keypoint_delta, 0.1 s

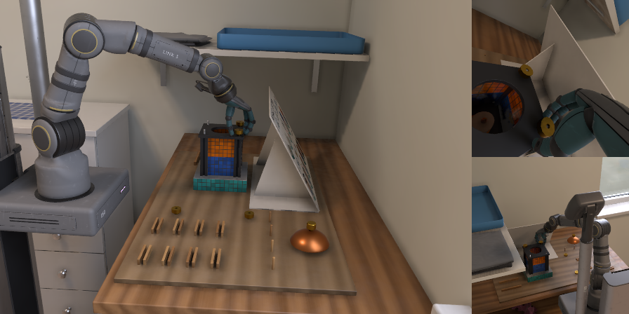R 19 350 1193, 0 100 -2, 87 1 49, 32, tips 13 17 104, 20 61 105, 6 61 105. Base. Camera 1344, 1 34 94, 100 -3 0

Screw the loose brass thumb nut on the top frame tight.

R501497499516501481484500527t500500500i500500500m500500500 B500500500
